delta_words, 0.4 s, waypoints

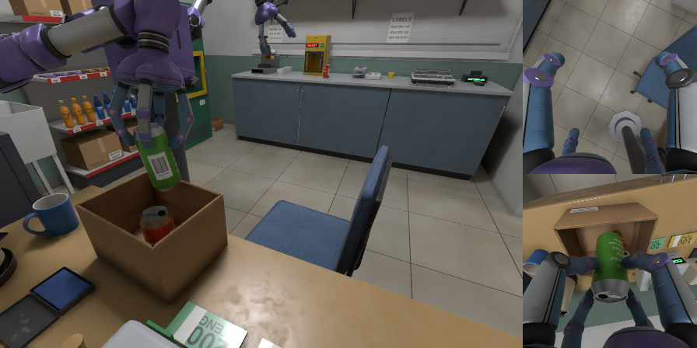R -240 196 515, -9 94 -34, 19 -32 -93, 64, tips 0 -41 178, 42 0 179, 0 42 179, -42 0 178. L 84 21 1469, 43 90 1, 65 -30 -70, 195, tips 0 110 179, 110 0 179, 0 -110 179, -110 0 179. Camera 1283, 0 48 88, 100 1 0

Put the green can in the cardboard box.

R left 29 down 70 near 20 tipaway 1 cw 4 tipleft 5 close 15t500509497i487498495m500490497r509500497 L right 0
